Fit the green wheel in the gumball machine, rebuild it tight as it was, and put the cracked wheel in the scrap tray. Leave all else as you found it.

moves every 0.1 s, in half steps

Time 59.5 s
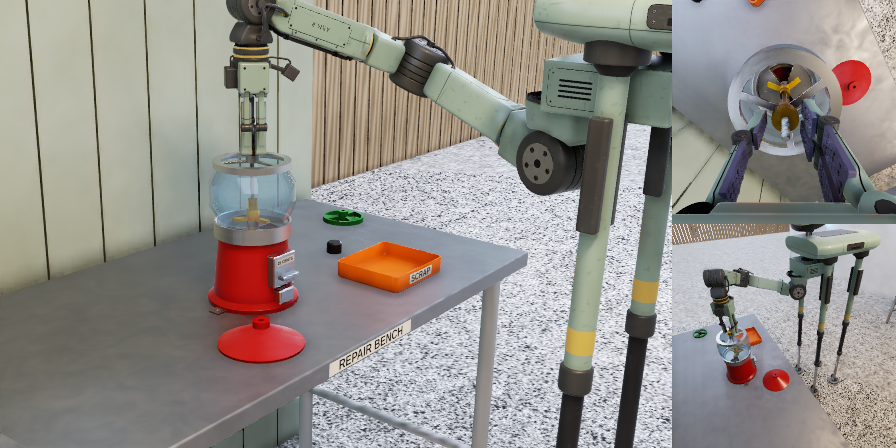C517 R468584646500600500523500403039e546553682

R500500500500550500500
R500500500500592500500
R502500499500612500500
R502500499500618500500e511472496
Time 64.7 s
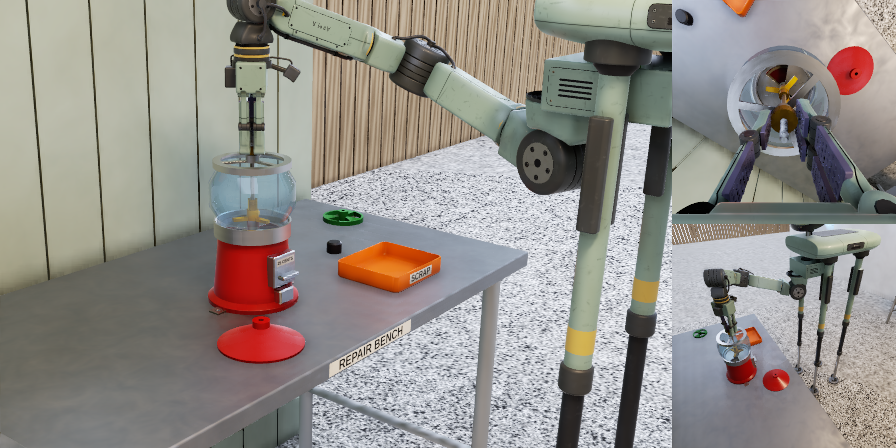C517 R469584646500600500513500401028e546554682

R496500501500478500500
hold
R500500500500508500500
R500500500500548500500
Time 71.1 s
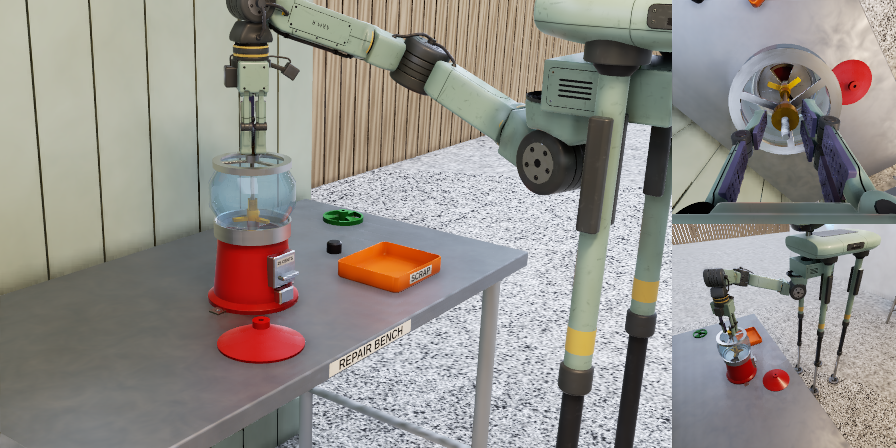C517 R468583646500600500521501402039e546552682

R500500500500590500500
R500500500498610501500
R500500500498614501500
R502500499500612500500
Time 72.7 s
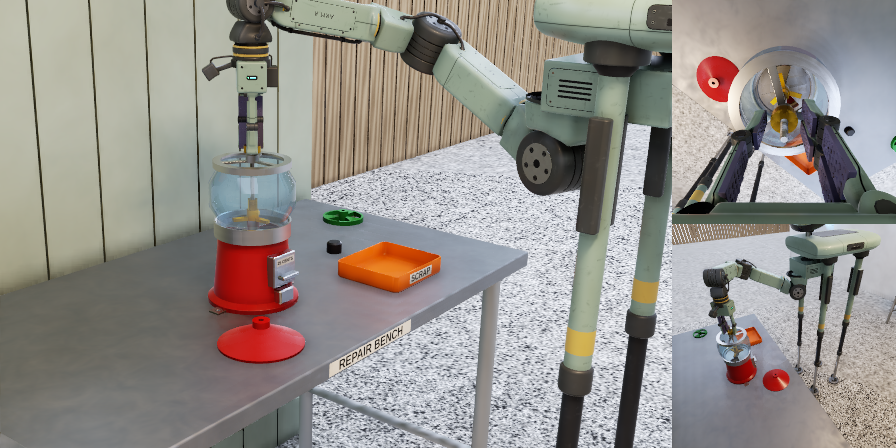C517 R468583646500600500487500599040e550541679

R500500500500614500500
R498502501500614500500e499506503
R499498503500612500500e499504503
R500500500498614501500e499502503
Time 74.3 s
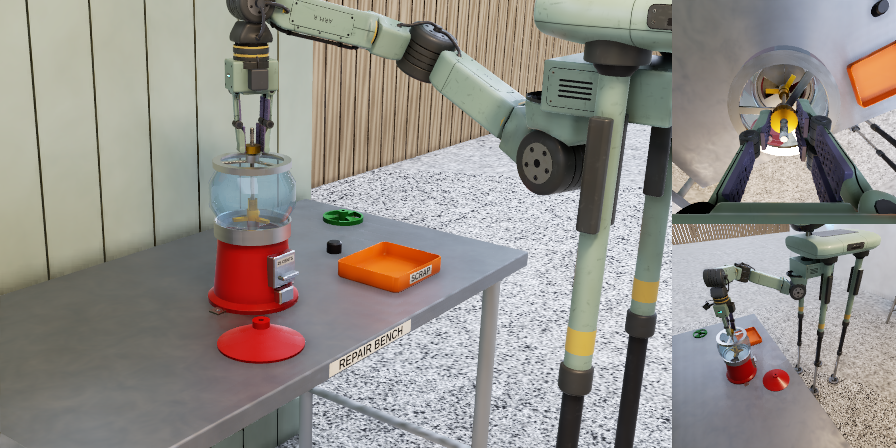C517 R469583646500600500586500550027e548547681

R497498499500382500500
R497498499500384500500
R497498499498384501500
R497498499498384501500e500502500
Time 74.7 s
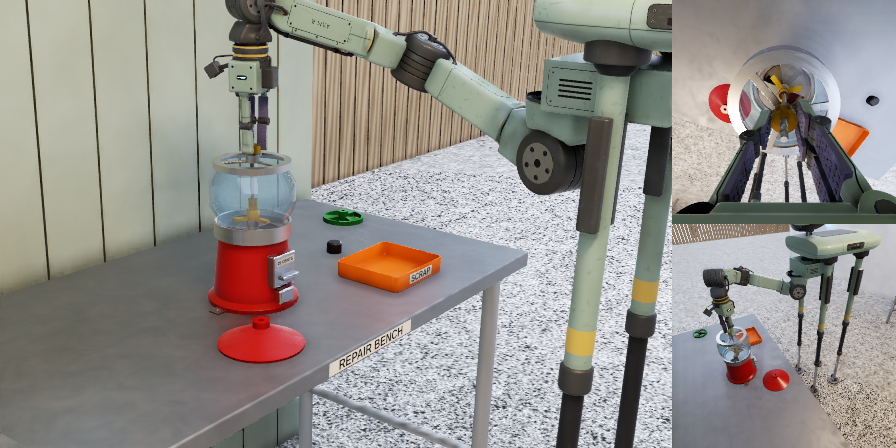C517 R468583646501600500518500598027e546551681

R497498499500380500500
R498498501500382500500
R498498501498382501500e504496501
R498498501498382501500
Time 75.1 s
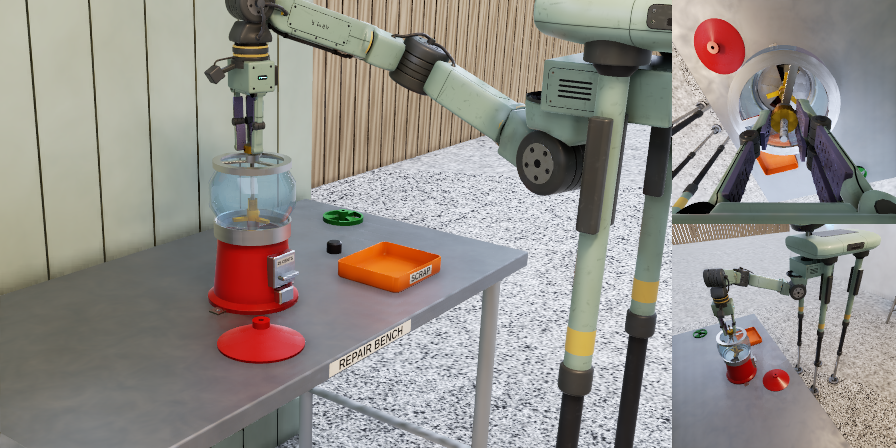C517 R468583646500600500436500577027e546551681

R498498501500384500500
R498498501500384500500e502494499
R499498503500382500500e506488500
R499498503500382500500
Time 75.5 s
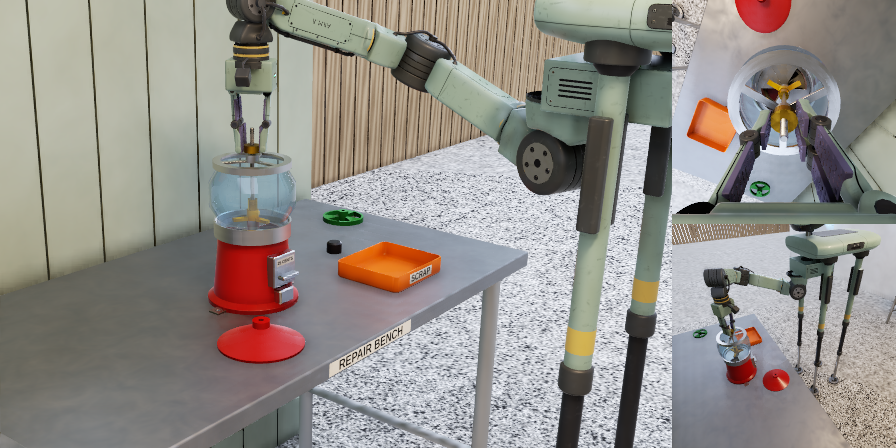C517 R469583646500600500401500511027e546551681

R497498503500386500500e500500500
R497498503500382500500e501492497
R497498503500384500500
R497498503500384500500
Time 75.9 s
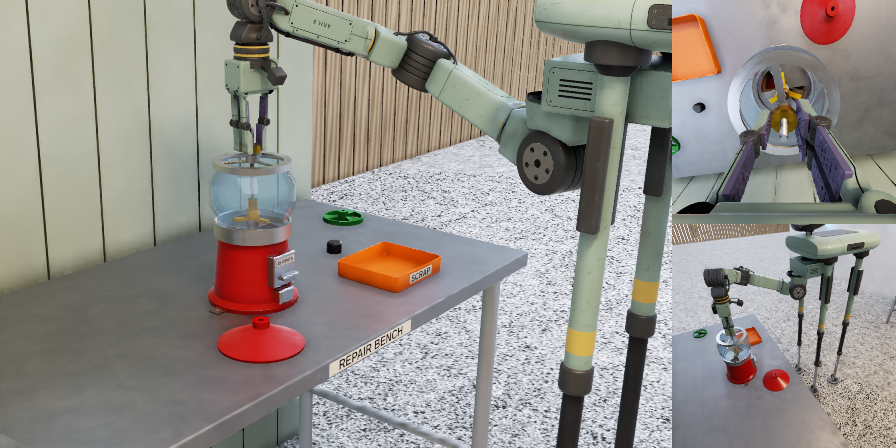C517 R469583646500600500434500425027e546551682

R497498503500382500500e501494497
R496496501500384500500
R494496502501392502500
R496498501501430502500
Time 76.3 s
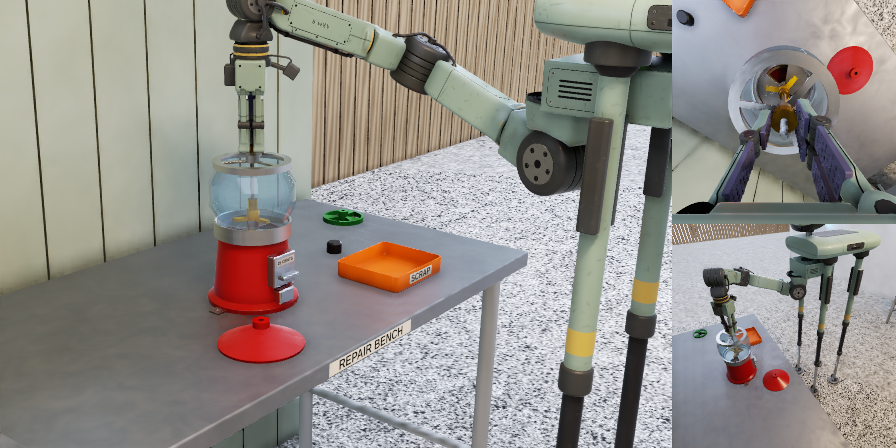C517 R469583646500600500513500401027e546552681

hold
hold
hold
R496476501
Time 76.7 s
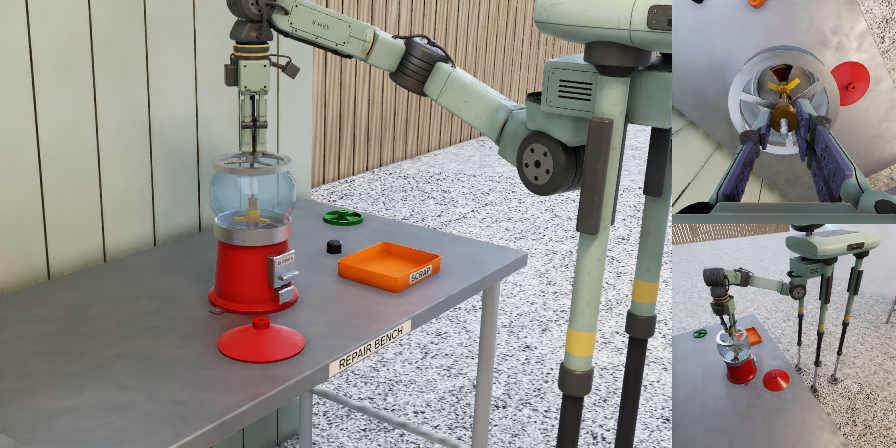C517 R469583646500600500523500403027e546553682

R496452501
R496434501
R499430503
R512446504501504502500
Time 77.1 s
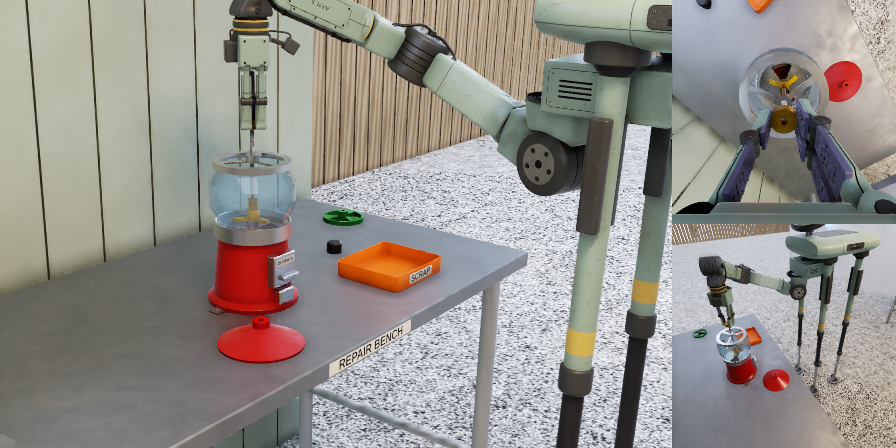C517 R468571646500600500523500403027e545547678

R534468505500510500500
R563500510500520500500
R585526513500530500500
R599550516499536498500e587518567
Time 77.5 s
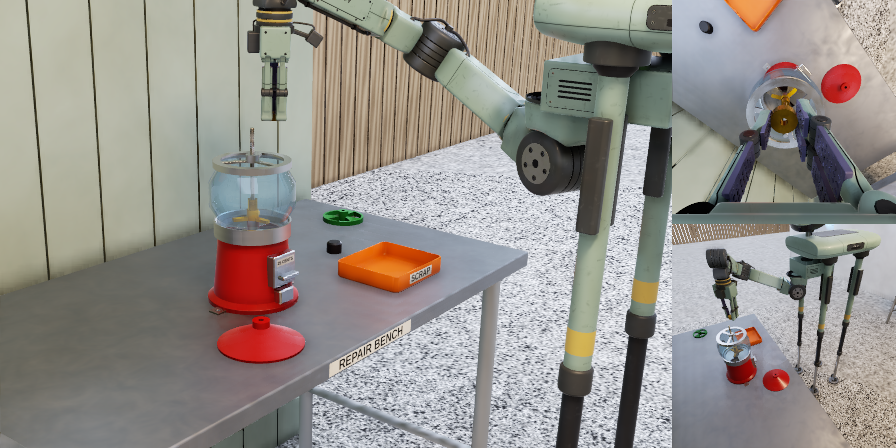C517 R481570648499600501509501400027e555546685

R601566515497538499500e592522563
R596584515497542499500
R586596516497544497500
R565608517499546496500
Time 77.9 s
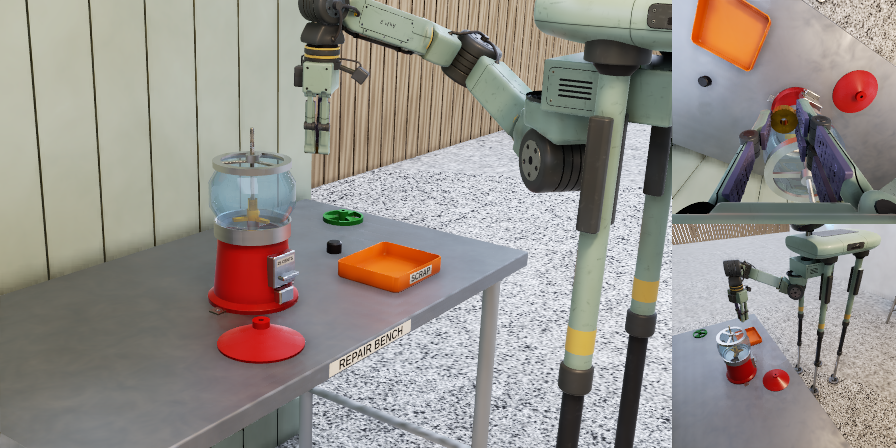C517 R501586651499600501479500402027e574552697

R550620516499546498500
R534620513500544500500
R528620513498544501500
R519626512498546501500
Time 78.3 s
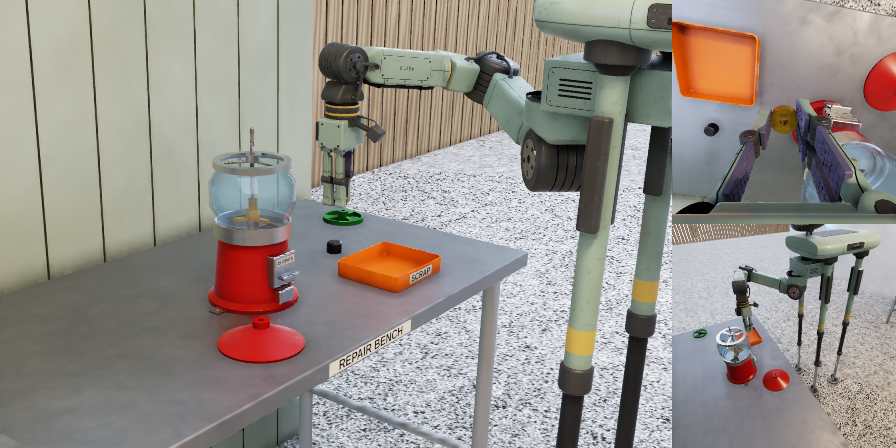C517 R510613655500600501447500415027e585563703

R510626509500544500500
R498620507500538500500
R492614503500532500500
R492596501500522500500
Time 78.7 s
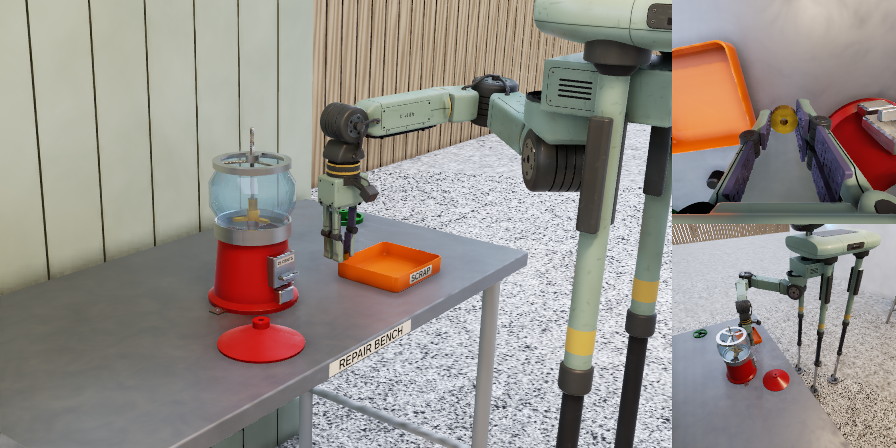C517 R510640656500600500424500435027e586574705

R494576502500512500500
R496556501
R498538501
R500518500
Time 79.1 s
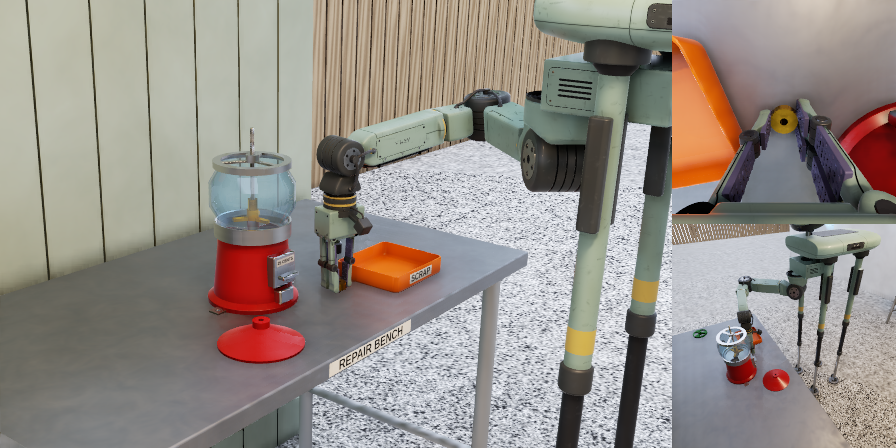C517 R509653657501600500421501439027e584580705

hold
hold
R500500500
R500500500500500500519
hold
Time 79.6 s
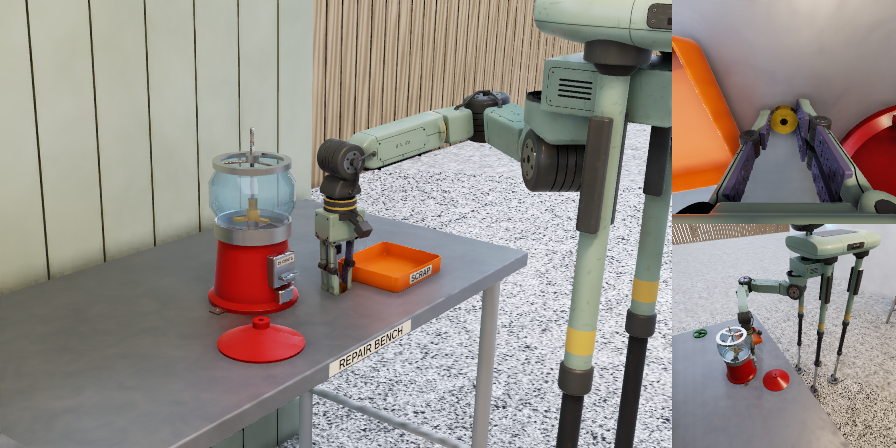C517 R509654657500600500421500439027e584581705

R500496500
R500476500
R502452499
R503422497500496500500
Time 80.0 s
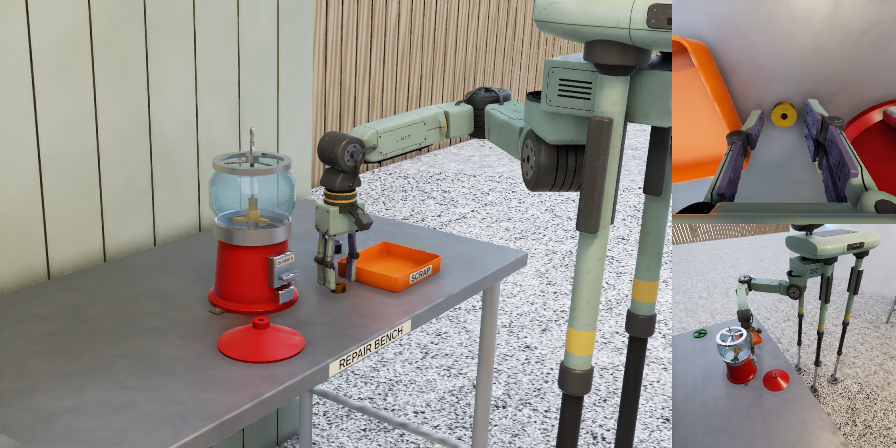C517 R509649656500600500421500439046e585578705

R506398492500492500500
R508384487500488500500
R507378483500486500497
R500378481500484500500
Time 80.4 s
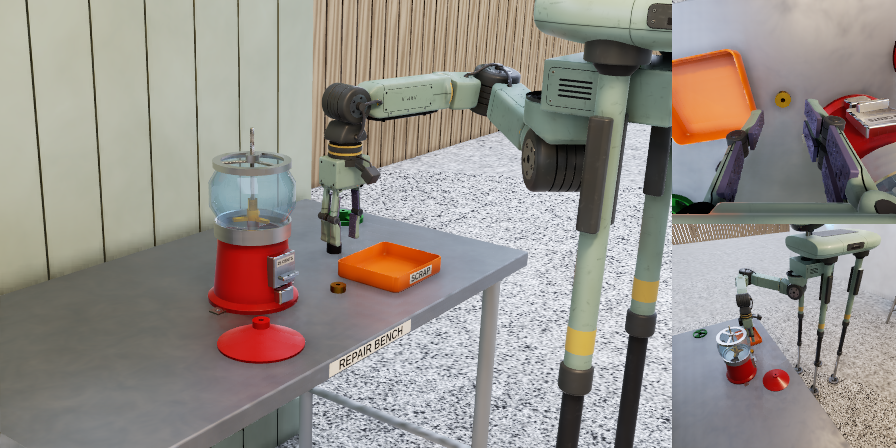C517 R511624654499600500426500433046e586565704

R492378477499482498496
R485378476499482498500
R479378476500480500500
R466382476500482500500
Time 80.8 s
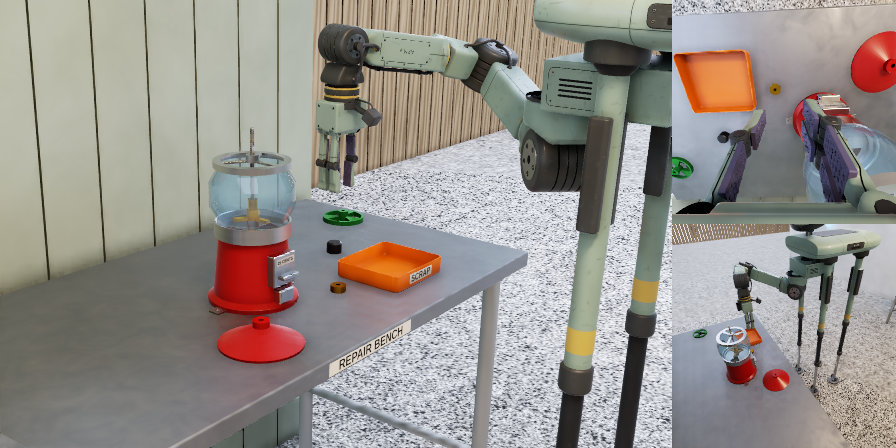C517 R508598649499600500436500423042e581553700

R452388477499484498500
R429398480499484498500
R412410484500486500500
R399430491500490500500
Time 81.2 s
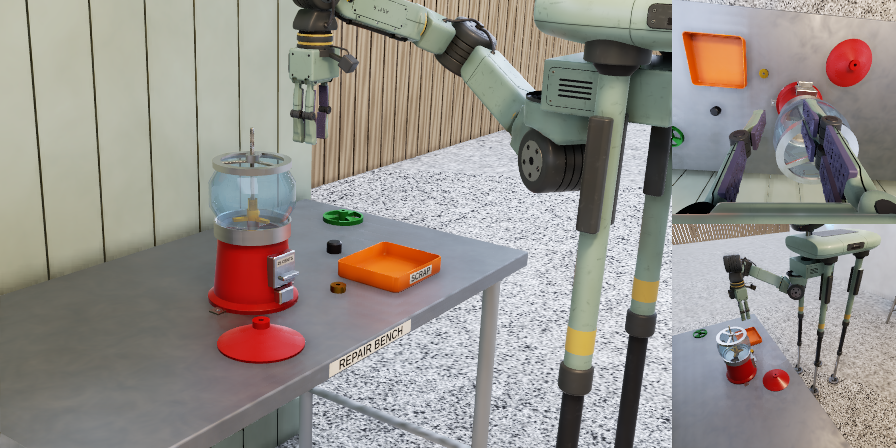C517 R494575645500600500445500416042e566544690

R391446496500490500500
R398478504
R412506510503498501500
R443532512
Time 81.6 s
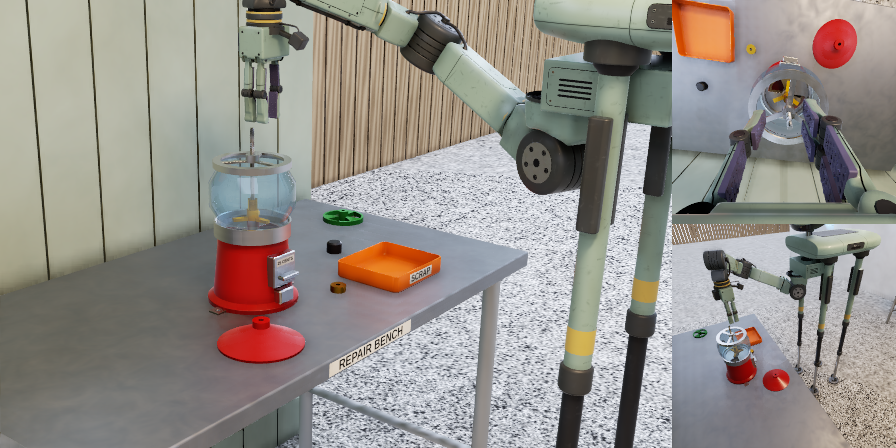C517 R475569645501600499449500414042e549542679

R467550507501498504500
R485564505
R494566502501500502500
R500554500
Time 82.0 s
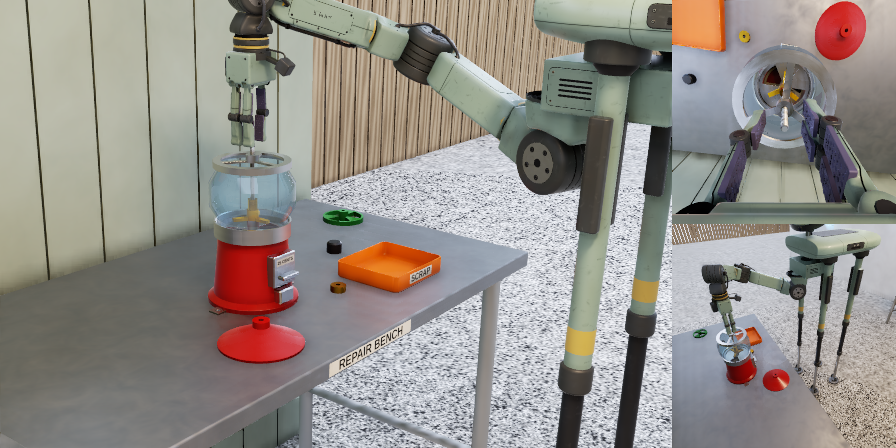C517 R468581646500600500450500413042e547548681

R500538500500500500460
R500518500500500500460
R501508502500500500460
hold
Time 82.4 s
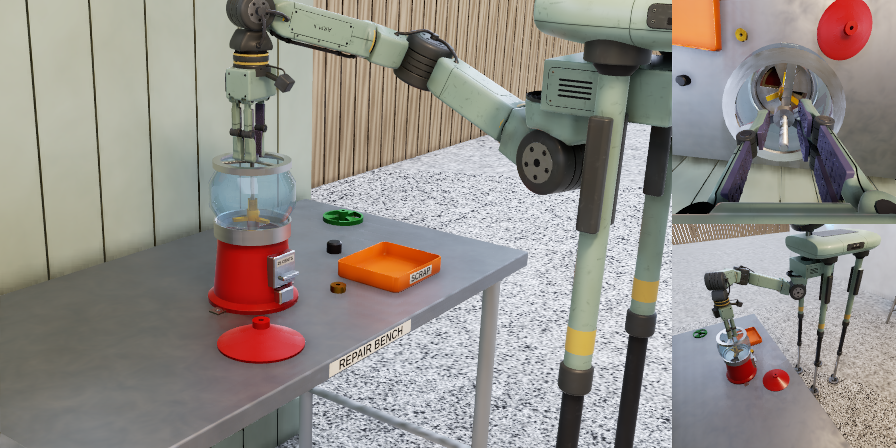C517 R468587646500600500450500413028e548550682

R500500500
hold
hold
hold
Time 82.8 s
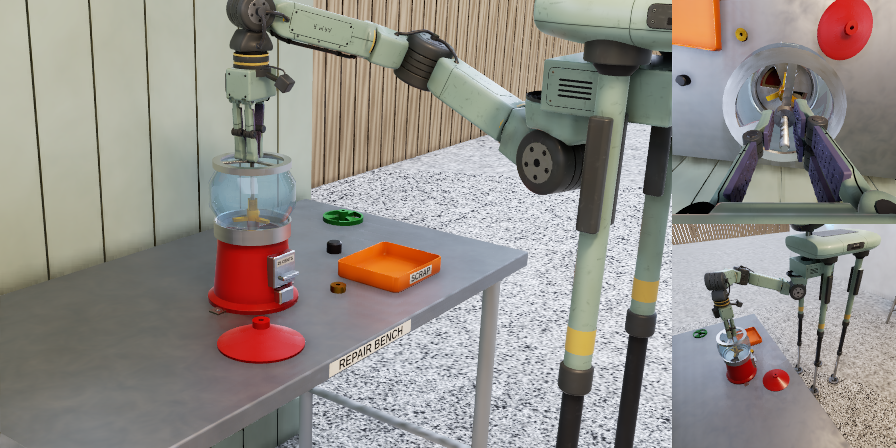C517 R468587646500600500450500413022e548550682

hold
hold
R500478500
R500454500
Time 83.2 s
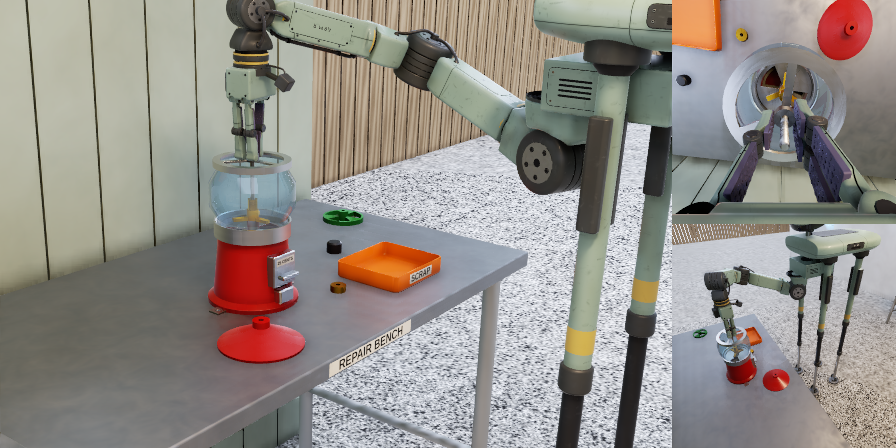C517 R468585646500600500450500413022e548549682

R502432499
R500418500
R499422498
R498434494
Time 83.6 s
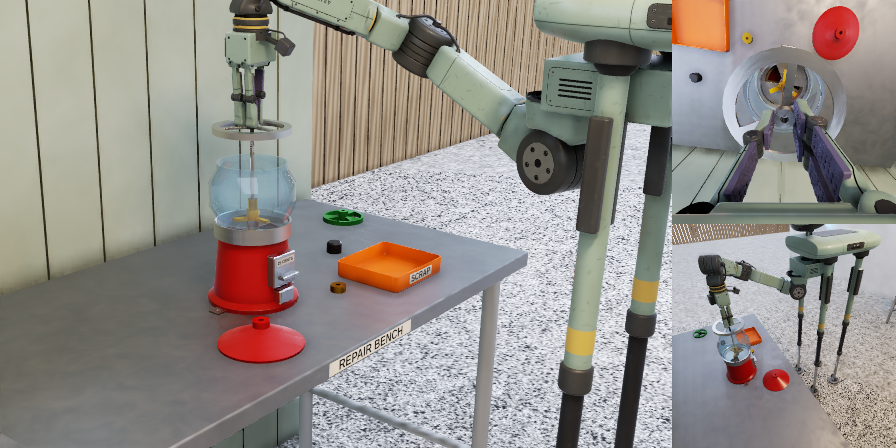C517 R469569646500600500450500413022e547542677

R491448480500498500500
R481460458500492500500
R469476428500486500500
R459496406500482500500
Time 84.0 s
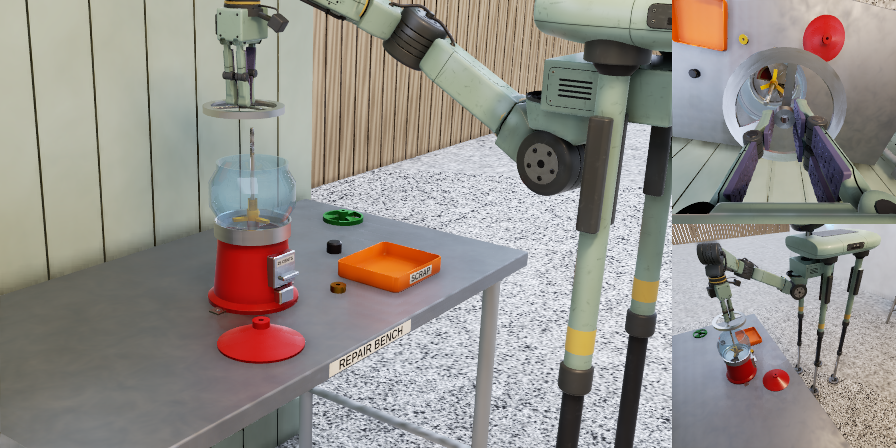C517 R465561637500600499455500411022e540538667

R455522401501478502500
R456546405501476502500
R461568412500476500500
R464582421500478500500
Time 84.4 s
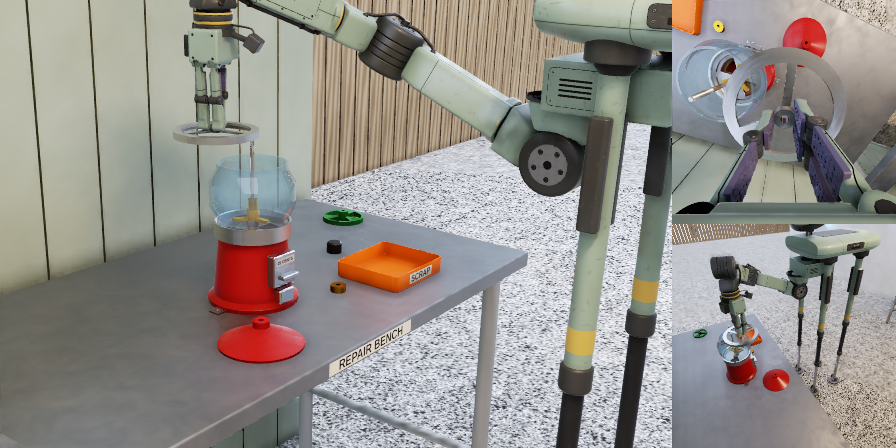C517 R455570617501600500471501404022e529542655

R469590430498478501500
R471594436499478503500
R471596436499478503500
R471598434500476500500
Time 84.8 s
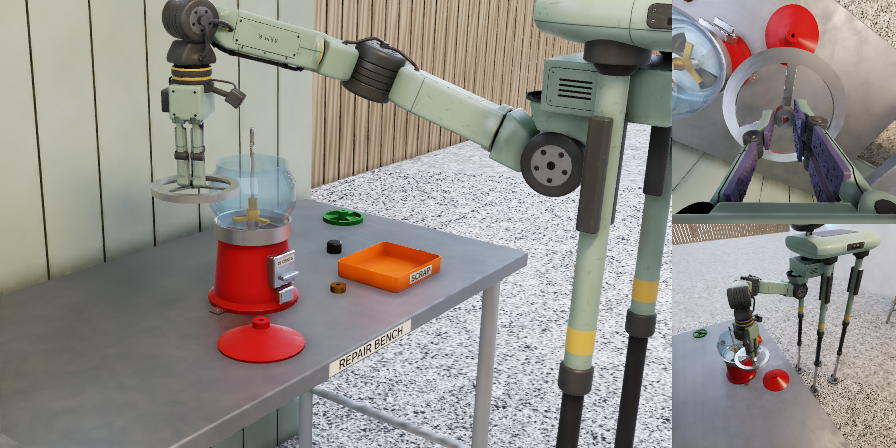C517 R449587604500600500486500401022e522553649

R472596438500478500500
R472598438498478501500
R472596440499478503500
R473596442501478502500
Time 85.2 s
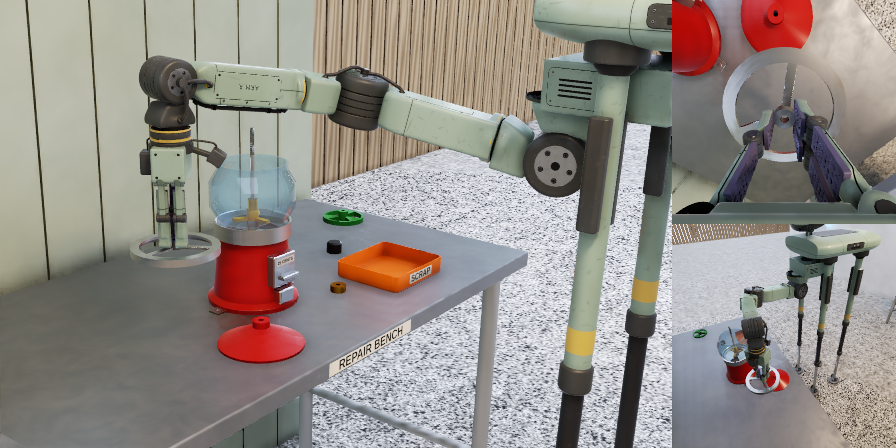C517 R442612588500600500505500400022e515564639

R472600440500478500500
R474600443498478501500
R478598450499482503500
R482590460501486502500
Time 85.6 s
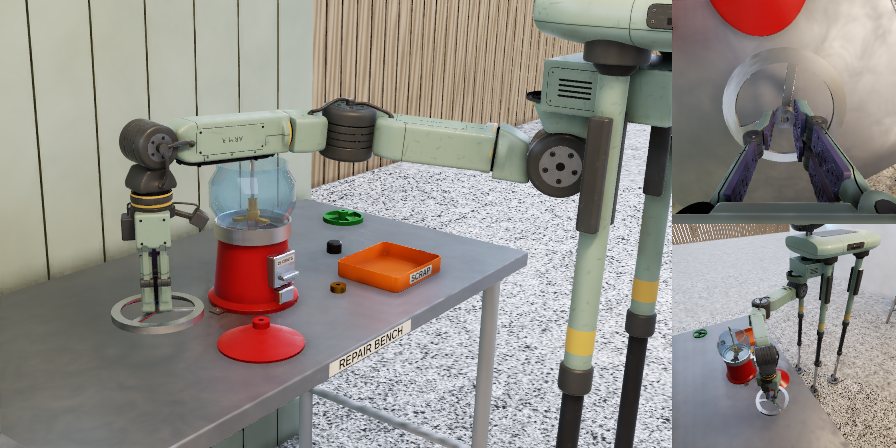C517 R437634576501600500521500402022e511575627

R486580473501490502500
R491568486501494502500
R496548495
R499532498498500501500
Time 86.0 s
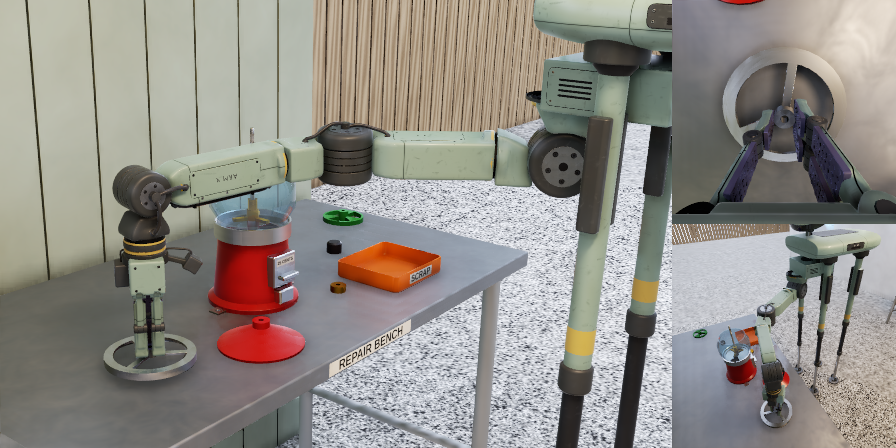C517 R434649572500600501526501403022e510583621

R500516500
hold
hold
R501500502500500500520
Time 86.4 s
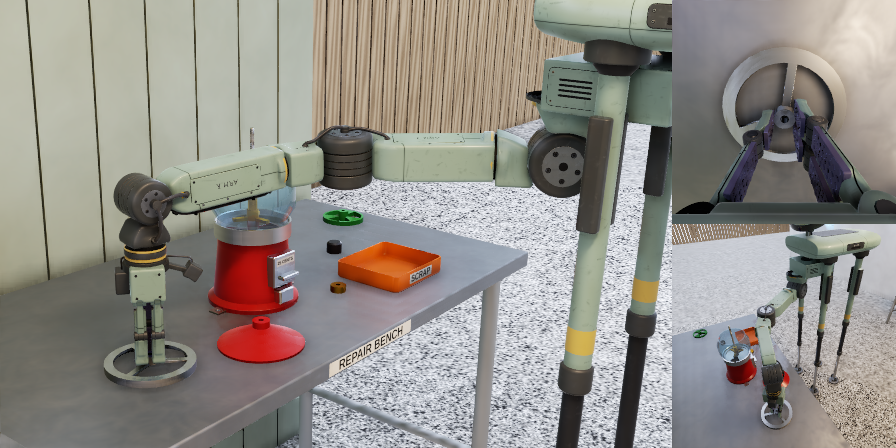C517 R434651572500600500526500403022e510584621

R501498502
R500480500
R501458502
R501438515500502500500
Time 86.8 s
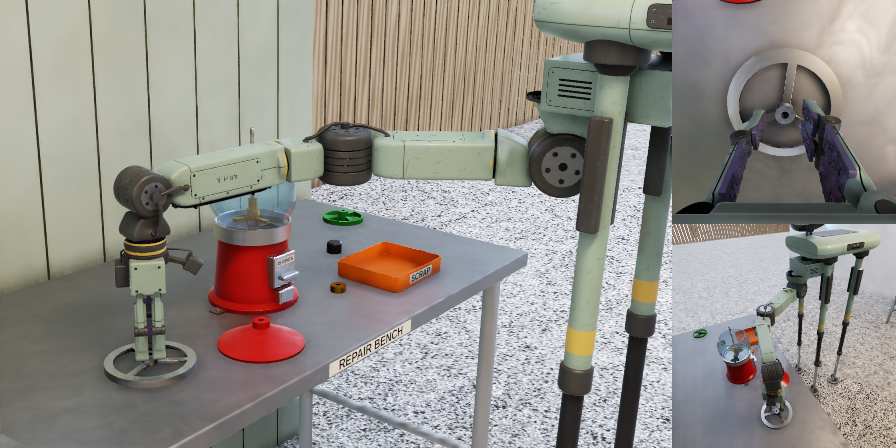C517 R435647572500600500526500403042e510582622

R502428531500504500500
R503418552500506500500
R506410572500508500495
R506412585499510498500
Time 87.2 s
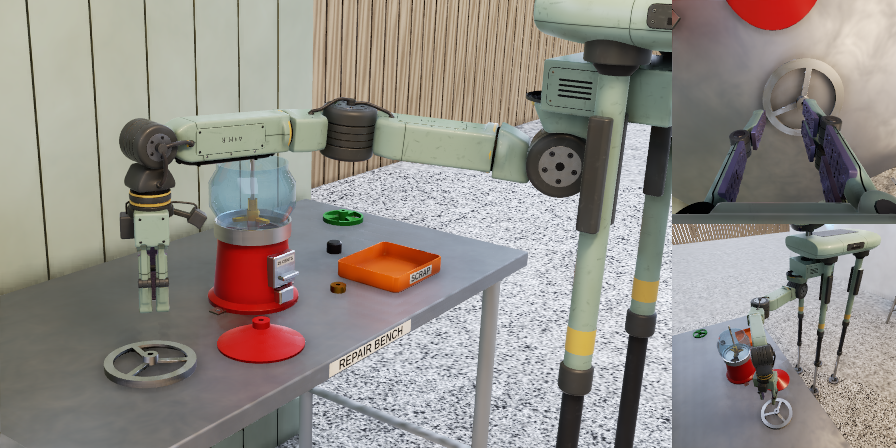C517 R435629583499600500521500402041e512573632

R508414590499512498494
R508420590499512498500
R507420593502512499497
R508422595502512499500
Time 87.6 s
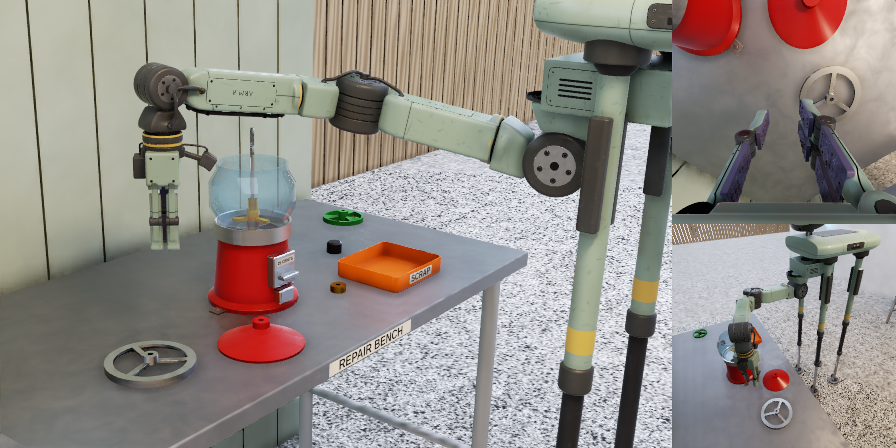C517 R437613600499600499514499401034e517564644

R510422594500512500500
R510422596500512500500
R512424595500512500500
R516428594500514500500
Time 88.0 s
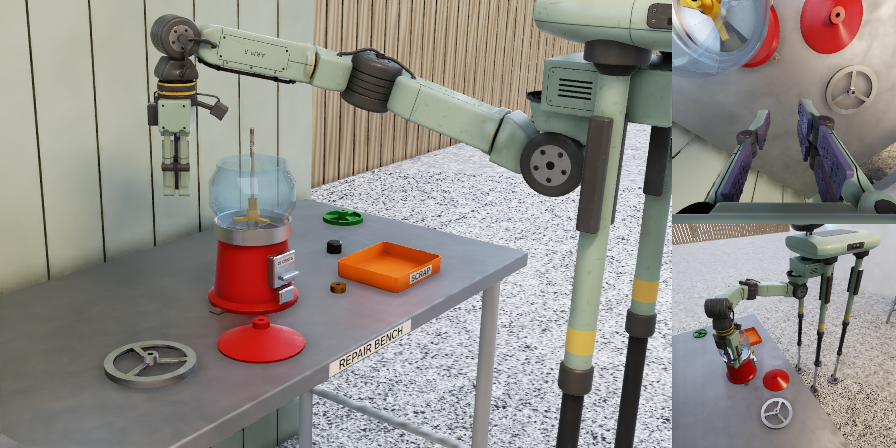C517 R440594623499600500504500400032e523555653

R522430598501514497497
R533440601501516497497
R543450599500516500500
R557464597500516500500
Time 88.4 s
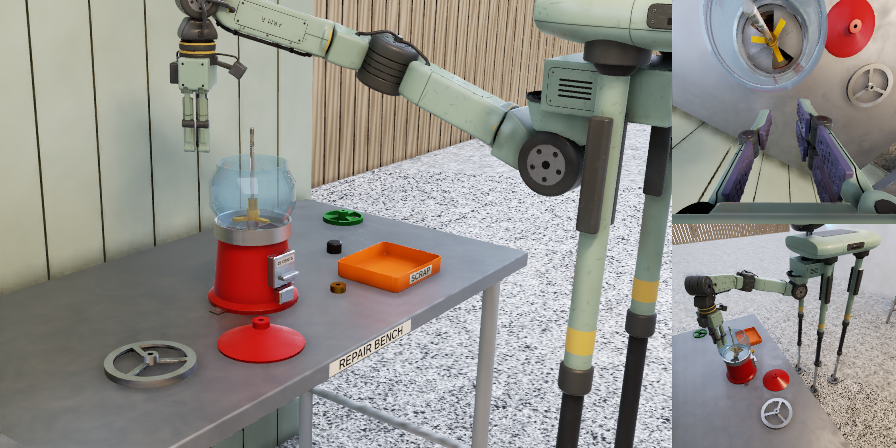C517 R447581645499600500492500400029e531549663

R570474592502518499500
R579490574501516497500
R580504548499512498500
R574520523499510498500
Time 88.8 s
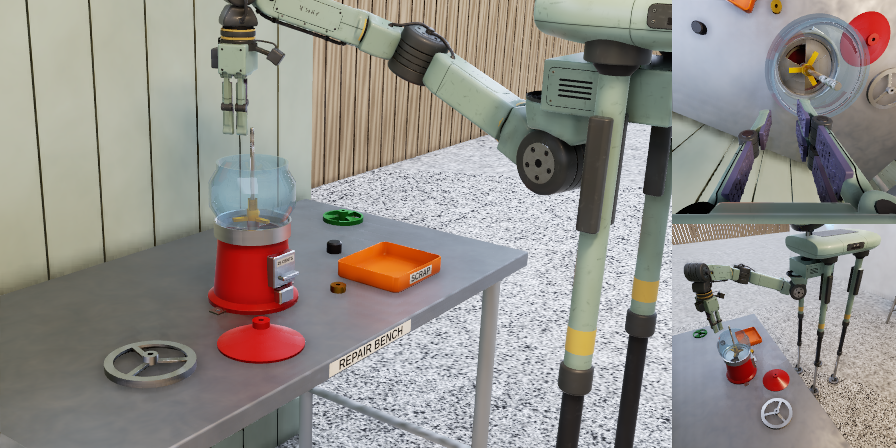C517 R463578661499600500480500402029e547547680

R559534505499506498500
R535546498
R514548497
R503544497
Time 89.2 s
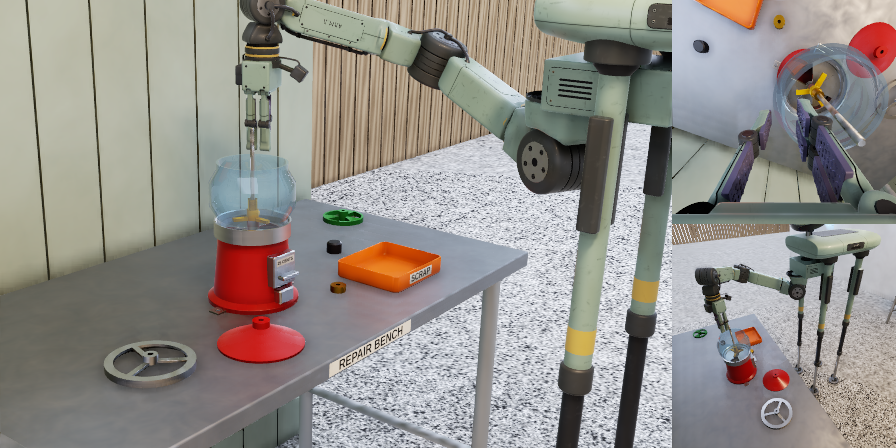C517 R472585661499600500478500402029e555551688

R499534498499500498471
R500520500
hold
hold
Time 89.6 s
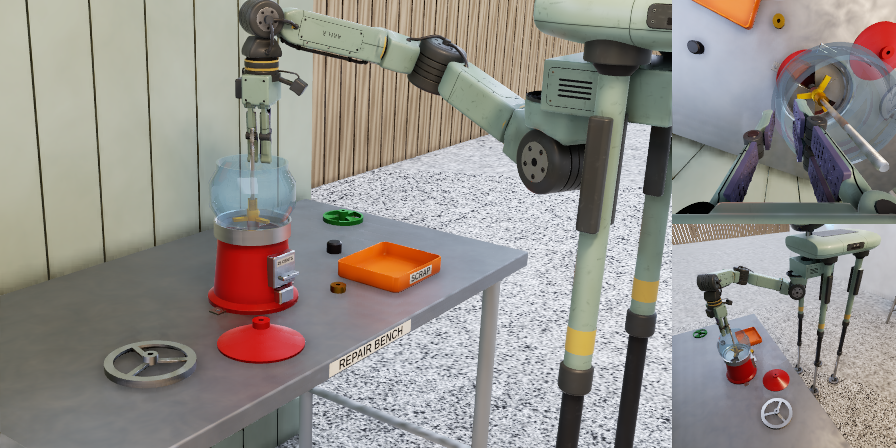C517 R472591661500600500478500403017e555553689

hold
hold
hold
hold
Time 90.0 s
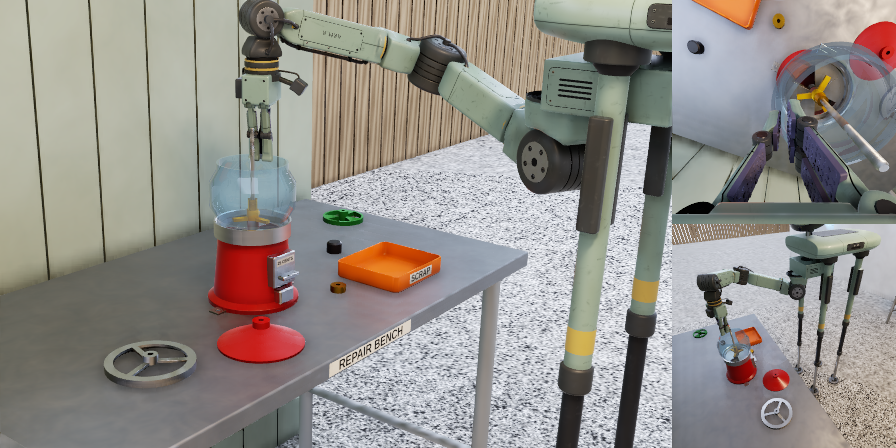C517 R472591661500600500478500403007e555553689

hold
hold
R499478498
R499452498
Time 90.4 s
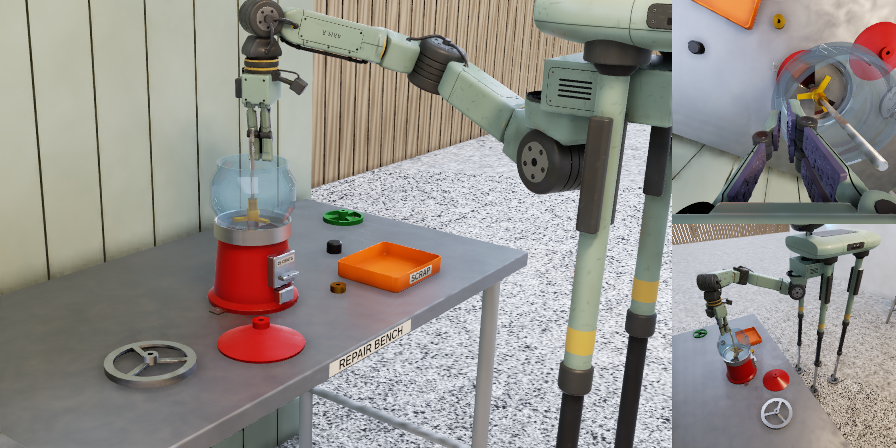C517 R472590661501600500478500403007e555552688

R499426498
R500412500
R502416499499500503500
R504428499499500504500
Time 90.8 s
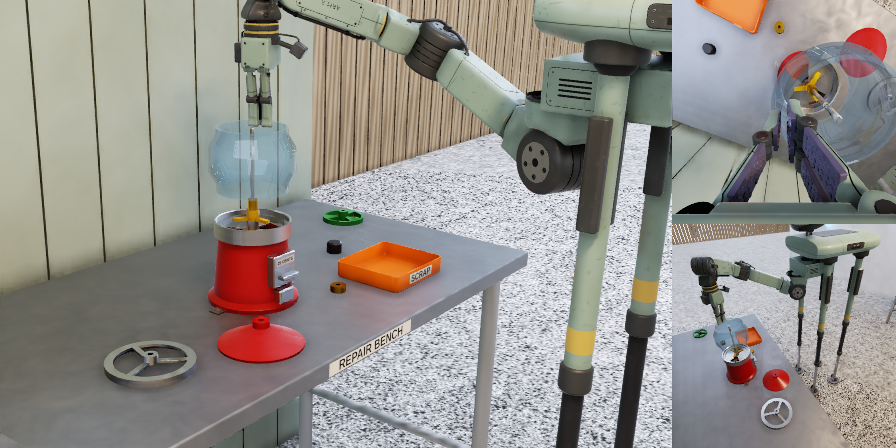C517 R472573661500600500478500402007e553544683

R512434498501500510500
R520428497504500518500e541462503
R526418495504500524500e553458507
R530410494505500526500
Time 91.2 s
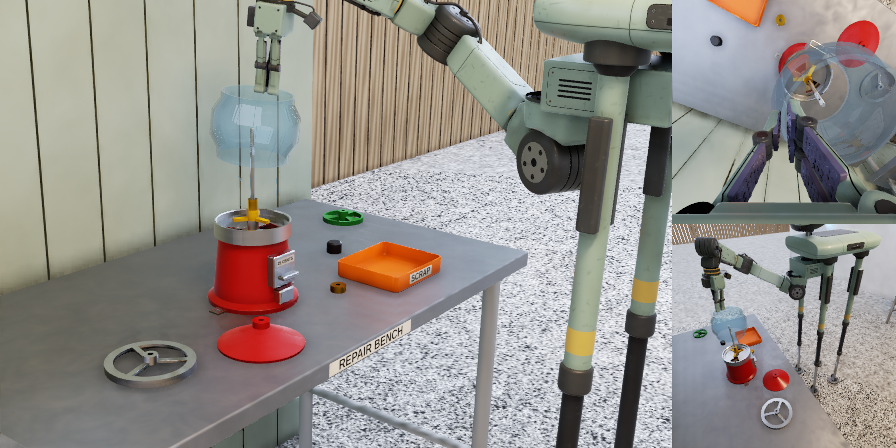C517 R475559661490599503478501402007e561536683

R527412493505500526500
R526420495504500524500
R522436501502502516500
R519448512501504508500
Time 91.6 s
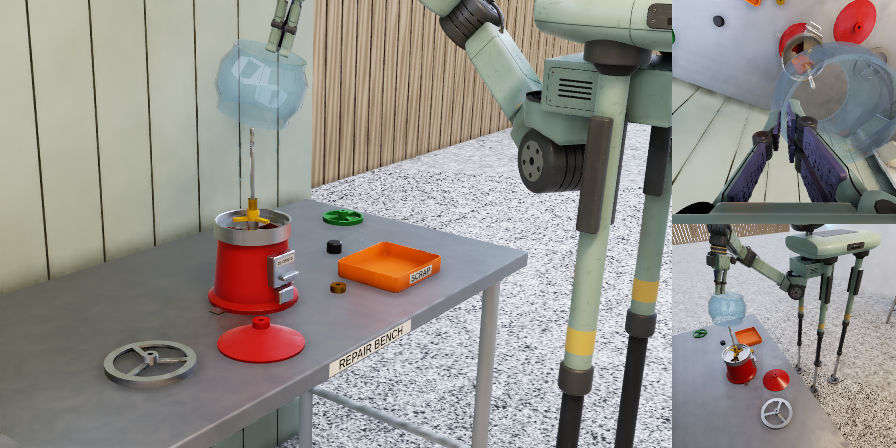C517 R481540659471595507477500403007e570530683

R520462540501510504500
R524472570501516502500
R520488588497520499500
R516502594497520497500
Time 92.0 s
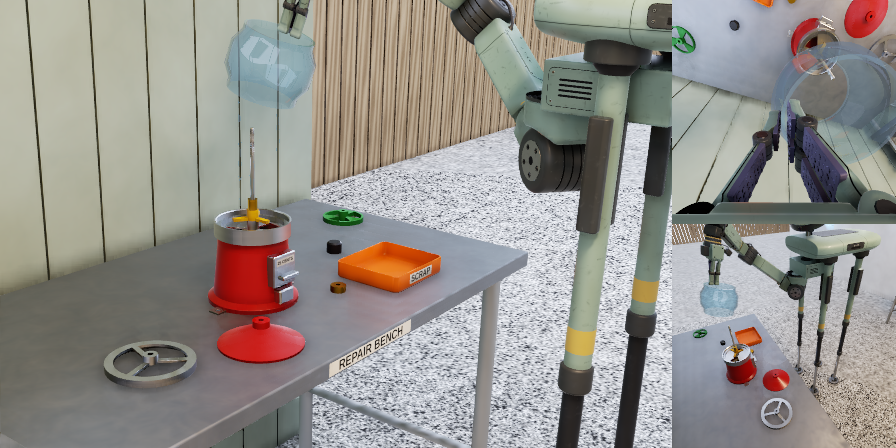C517 R486534673471595510467500405007e575528684

R509526586498518494500
R502550573497516492500
R497580563495512491500
R492602556495510491500
